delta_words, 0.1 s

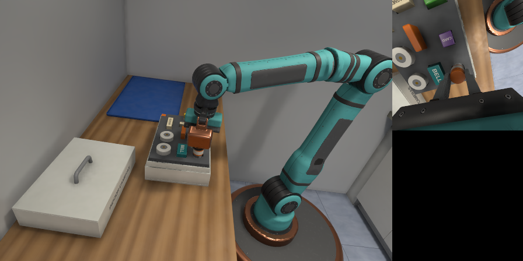R 69 488 647, 0 100 0, 99 0 -13, 33. Base. Camera 1442, 7 55 83, 99 -12 0

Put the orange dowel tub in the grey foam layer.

R down 17 tipaway 0 close 6 B500500500
